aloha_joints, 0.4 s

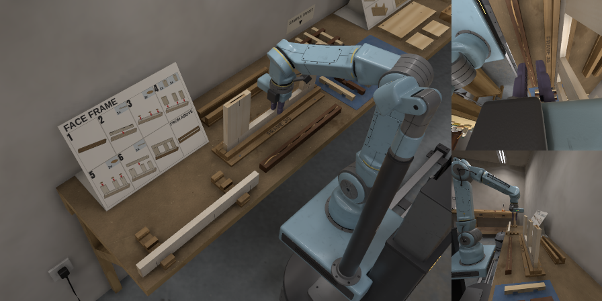R joints 7 -7 18 118 -21 81 -104, 358 66 214, 0 0 -100, 100 1 0, 14. Torso joints 390. Base. Camera -240 849 1158, 47 -44 -76, -69 -73 0
[0.127, -0.128, 0.309, 2.066, -0.364, 1.413, -1.817, 0.19, 0.390, 0.000, 0.000, 0.000]

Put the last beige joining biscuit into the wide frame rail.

[0.068, -0.079, 0.395, 2.294, -0.251, 1.073, -1.564, 0.19, 0.390, 0.000, 0.000, 0.000]
